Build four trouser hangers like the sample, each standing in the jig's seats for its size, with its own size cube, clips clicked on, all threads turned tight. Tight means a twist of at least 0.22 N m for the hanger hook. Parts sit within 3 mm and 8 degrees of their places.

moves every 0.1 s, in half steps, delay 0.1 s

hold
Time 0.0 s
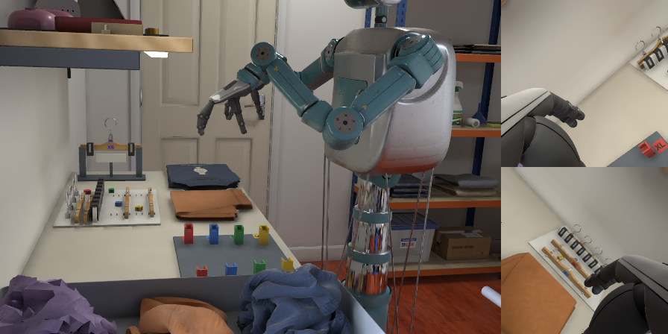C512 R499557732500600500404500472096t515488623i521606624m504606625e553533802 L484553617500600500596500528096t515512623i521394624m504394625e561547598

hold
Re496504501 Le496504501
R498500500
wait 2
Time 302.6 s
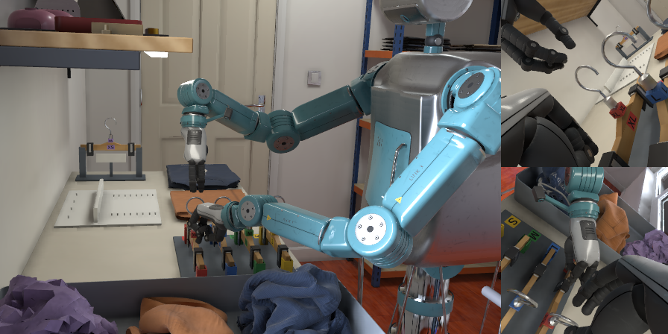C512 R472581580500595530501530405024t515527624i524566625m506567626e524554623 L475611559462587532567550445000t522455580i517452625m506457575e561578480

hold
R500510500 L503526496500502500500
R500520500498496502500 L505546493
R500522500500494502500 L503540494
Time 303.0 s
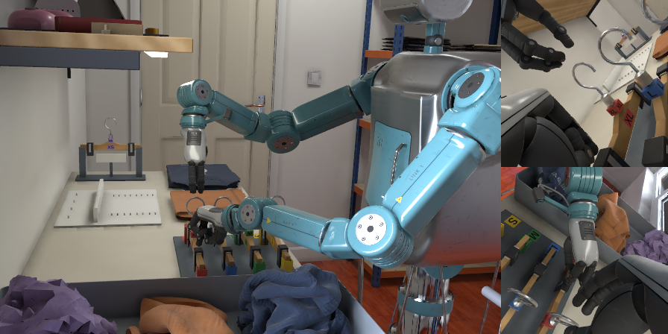C512 R471583580499595530501530405024t515527624i524566625m506567626e524554622 L475614559462587532566550444000t522455580i517452625m506457575e561578480

R500514500500494500500
R498508500500494498500
R496510501
R498528500500494500500
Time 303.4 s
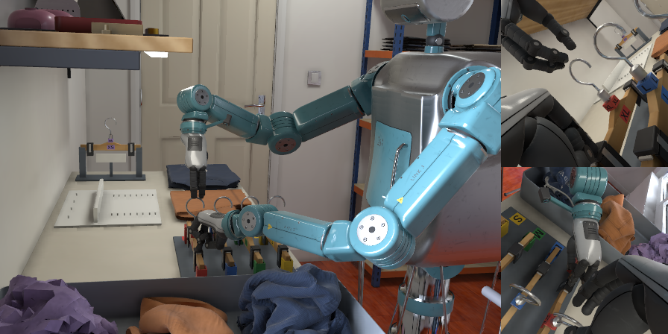C512 R472585580498596530506530405024t515527624i524566625m506567626e525555622 L475615558461586533565551444000t522455580i517452625m506457575e562578480

R498550500500502500500
R496550501500542500500
R494538499500586500500
R492520499500610502500
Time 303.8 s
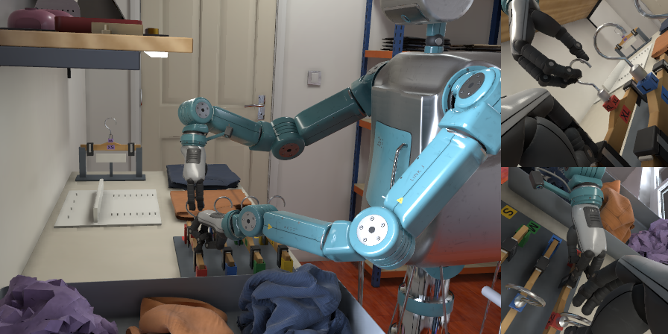C512 R472594580504595530488530405024t515527624i524566625m506567626e527558623 L475615558461586533566551444000t522455580i517451625m506457575e562578480

R492506499500614502500
R490500499500614500500 Li500502499
R492500499498616500500
R492502501500616500500
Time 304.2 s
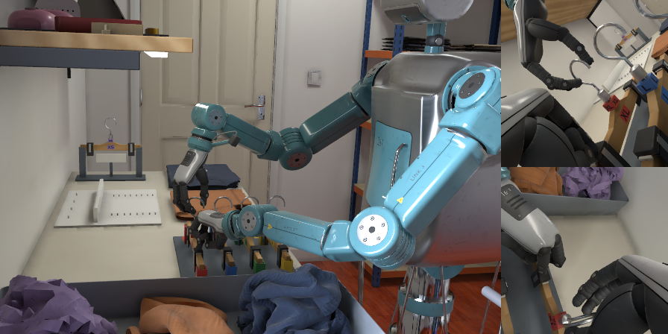C512 R471595579524595518423530444024t514527624i524566625m507567626e532565623 L475615558461586533565551445000t522455580i517451625m506457575e562578480

R492502503500614500500 Li500501500
R493502505500614500500 Li500500501
R495502507500616500500t502501500m500499499e498502468 Li500501500
R497502506500616500500e487486479 Li501503499
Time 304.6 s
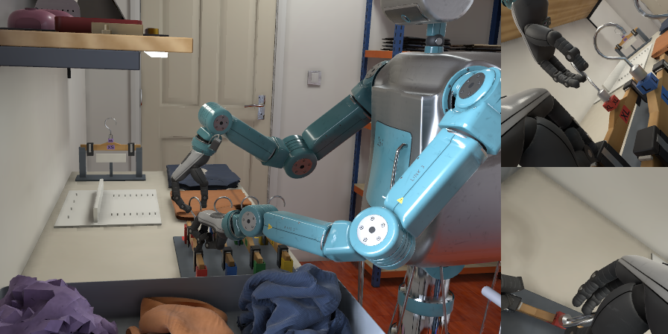C512 R470595579529596494406529519024t514527624i524566625m507567626e535570616 L476615558461586533566551445000t522455580i517451625m506457575e562578480

R497500506502598500500e478474499
R496496502500520500500e479474529 Li501503499
R498492498500434500500 Li500504499
R501474494500386500500 L502520500
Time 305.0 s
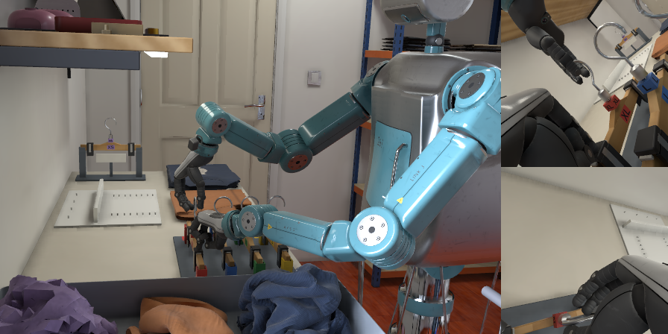C512 R470595579525596484420529553023t516528624i524566625m507566625e531566616 L475615558461586533565551445000t522455580i518451625m506457575e562578480

R501458494500376500500t499500500
R501456494500374498500
R503464496498374498500
R506480497498376498500
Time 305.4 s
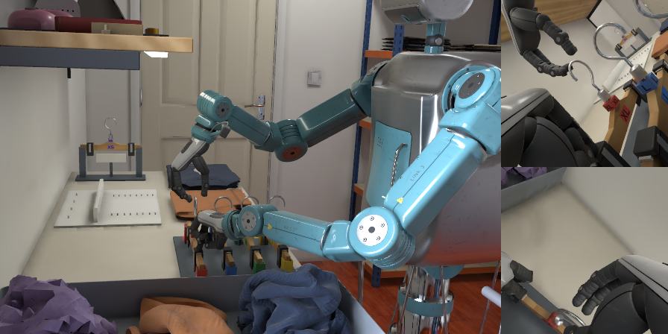C512 R471587579528595510409530472023t515528624i524566625m507566625e529560626 L475615559461586533565551445000t521455580i517452624m506457575e562578480

R506492499498376500500 Li500502499
R504500499500376500500
R504502503500376500500
R504500503500376498500 Li500502499
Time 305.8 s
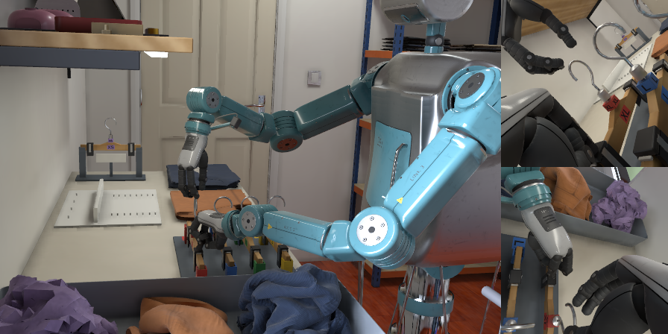C512 R471585580510595528464530411023t515528624i524566625m507566625e526555629 L475615559461586533566551444000t521456580i517452624m506457575e562578480

R505500505500376498500
R503500506500376500500
R501502506500376500500
R499504506500376500500e475448475
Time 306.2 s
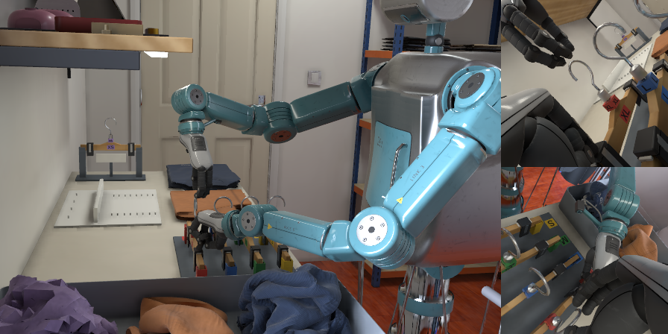C512 R472585580488595527537530412023t515528624i524566625m507566625e522548625 L475615559461586533566551444000t521456580i517453624m506457575e562578480

R497510506500376500500e476438483
R495528511500376500500e483456480
R495544509500384498500e493486473
R496536502500424498500e497500480
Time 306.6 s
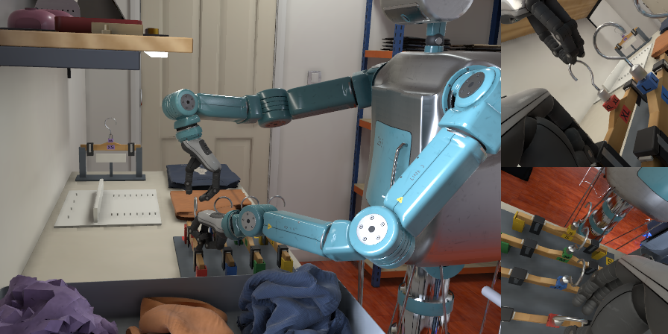C512 R471589581471595505594530484023t515528624i524566625m507566625e517538620 L475615559461586533566551444000t521456580i517453624m506457575e562578480

R496516501500470500500 Li500501499
R498502500
hold
hold
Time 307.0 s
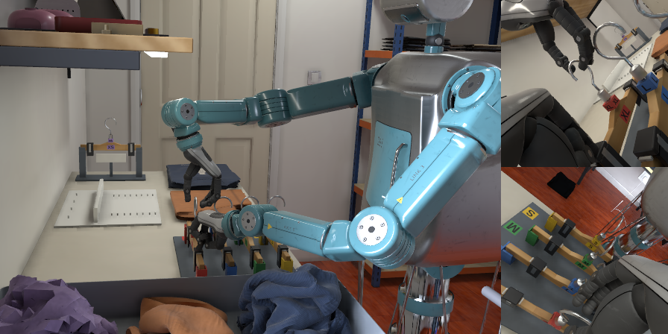C512 R471592581471596498595529506023t515528624i524566625m507566625e517538618 L475615559461586533566551444000t521456580i517453624m506457575e562578480

R499512496500550500500
R501522494500598502500 Li500500499
R501520494500622500500
R499508494500624500500
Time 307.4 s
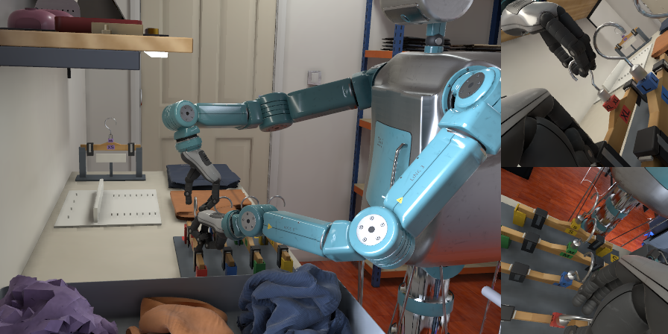C512 R471595581472595512588530464023t515528624i524566625m507566625e518540619 L475615559461586533566551444000t521456580i517453624m506457575e562578480

R497502494500624500500
R497500494500624500500e520518550
R495500495498624500500 Li500499499
R493502495498624500500t501500500m500500501
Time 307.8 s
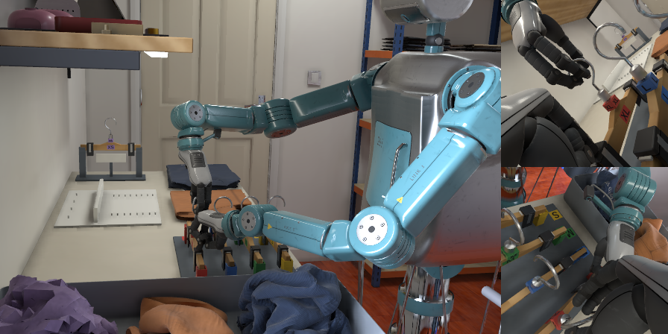C512 R471595580491595529527531409024t514527624i524566625m507567625e521545628 L475615559461586533566551444000t521456580i517453624m506457575e562578480

R494502497498624500500 Li500499500
R492500497500624500500t502500500 Li500498500
R492500499500626500500m499499500 Li499497500
R492502499498626500500
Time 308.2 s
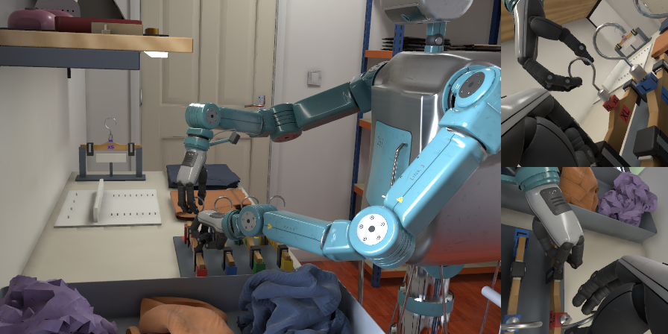C512 R471595580516595526446530421024t514527624i524566625m507567626e526549635 L475615559461586533566551444000t521456580i517452624m506457575e562578480

R492502501498624500500 Li499496500
R492502503500624500500m500499499
R494502503500626500500 Li499496500
R495500505500626500500e493514465 Li499496501
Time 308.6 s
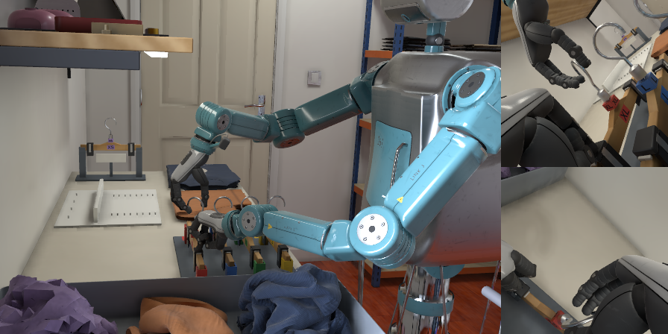C512 R470595579529596503405529492024t515527624i524566625m506567626e528553634 L475615558461586533566551444000t521456580i517451625m506457575e562578480

R497500506500624500500 Li499495501
R497500506500608500500t502501500
R498498500500526500500
R499492496502436498500 Li499495501
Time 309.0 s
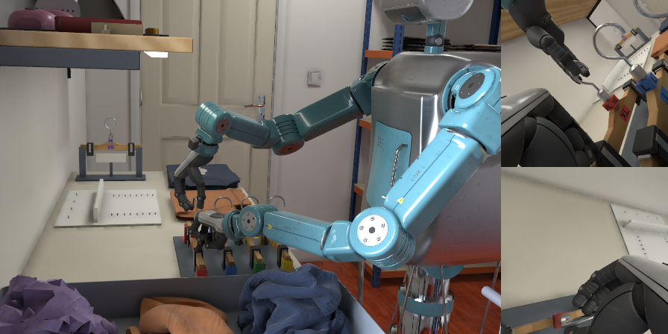C512 R470595579522596481426529561024t515527624i524566625m506567625e527556626 L476615558461586533566551444000t521456580i517451625m506457575e562578480

R499474496502386498500e498470547
R501460494500376500500t499500500e496462545
R503458494500376500500e495462537
R505466495500376498500 Li499495501
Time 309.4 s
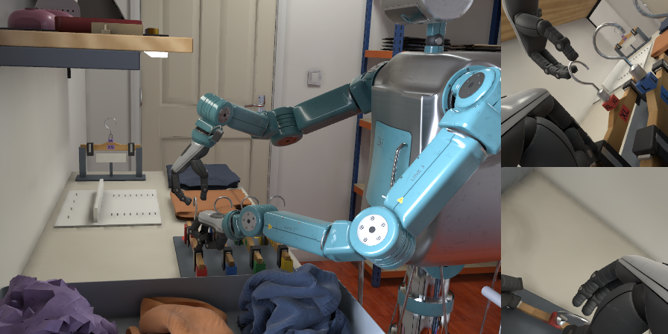C512 R470589579529596503405529493023t516528624i524566625m506566625e526552633 L476615558461586533566551444000t521456580i517450625m506457575e562578480

R504480498500376498500
R504492499498376498500 Li499495501
R504500501498376500500
R504502503500376500500
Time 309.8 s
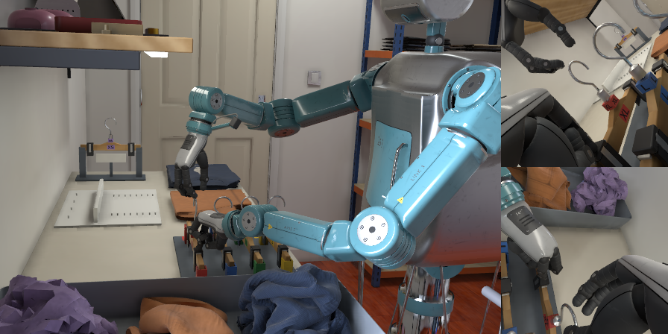C512 R471585579517595525446530421023t515528624i524566625m506566625e525546636 L476615558461586533566551444000t521456580i517450625m506457575e562578480

R504502503500376500500 Li499494501
R505502505500374500500 Li499494501
R501500506500374500500 Li499494501
R499502508500376500500 Li499494501
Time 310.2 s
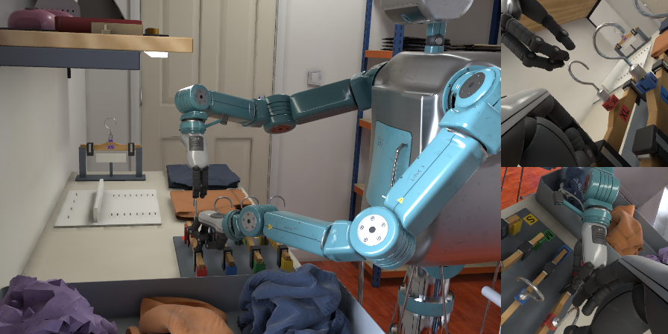C512 R472585580491595528528530409023t515528624i524566625m506566625e521543631 L476615558461586533566551444000t521456580i517450625m506457575e562578480

R499504508500376500500 Li499494501
R497510508502376500500
R495530507502376500500
R495548505500392500500 Li499495501
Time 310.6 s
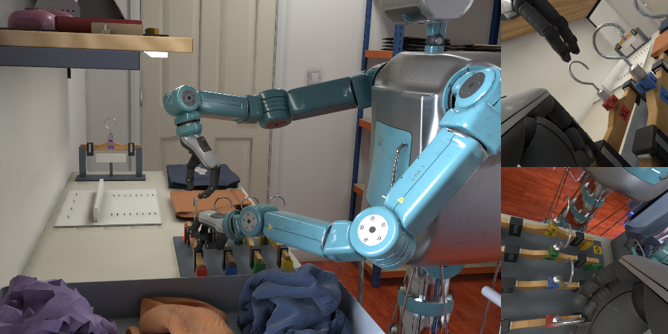C512 R471587581472595511588530464023t515528624i524566625m506566625e518539622 L476615558461586533566551444000t521456580i517450625m506457575e562578480

R496548502500474500500
R500536498500564500500e508518513
R499520494500614500500
R499508492500624500500
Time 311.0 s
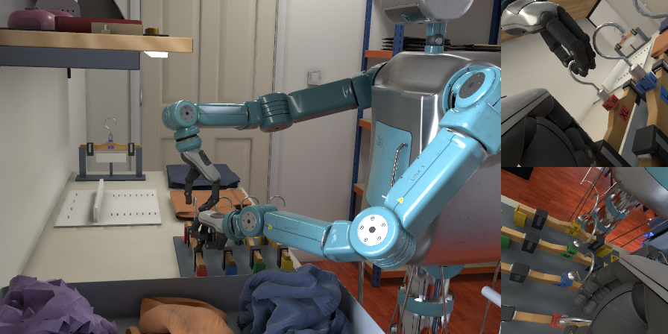C512 R471595581472595512588530464023t515528624i524566625m506566625e518541619 L476615558461586533566551444000t521455580i517450625m506457575e562578480

R497502492500624500500
R497500494500624500500
R495502495498624500500
R493502495498624500500e522520548
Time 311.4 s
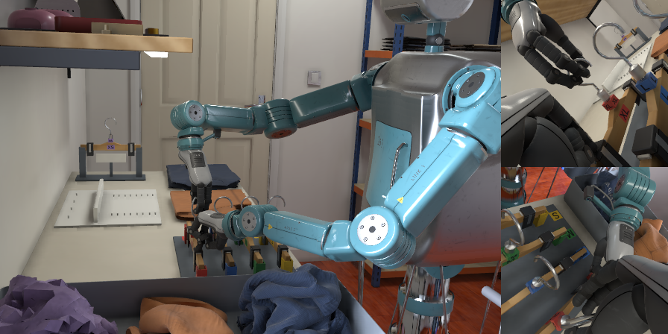C512 R472595580491595529528531409024t514527624i524566625m506566625e521546627 L476615558461586533566551444000t521455580i517450625m506457575e562578480

R492502497500626500500
R492502497500626500500
R492502499498624500500
R492502501498624500500t502501500
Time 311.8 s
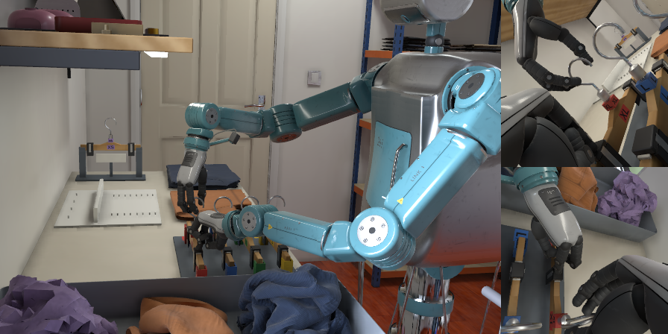C512 R471595580514595527455530416024t514527624i524566625m506566625e526550635 L476615558461586533566551444000t521455580i517450625m506457575e562579480

R492502503500624500500
R492502503500626500500m500500501
R493502505500626500500
R493502505500626500500
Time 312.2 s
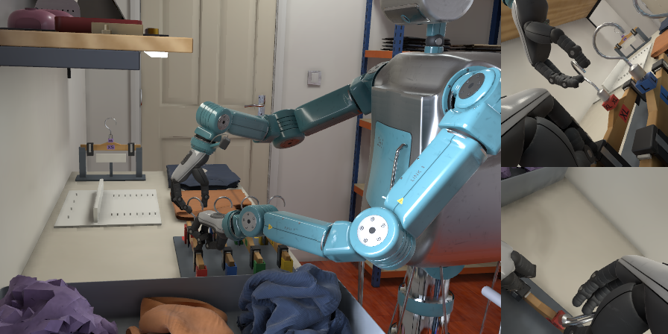C512 R470595579529596503405529492023t515527624i524566625m506566625e528554634 L476615558461586533566551444000t521455580i517450625m506457575e562579480

R495502507500624500500
R497502506500608500500
R498498502500526500500e497496492
R499492496500436500500m500500499
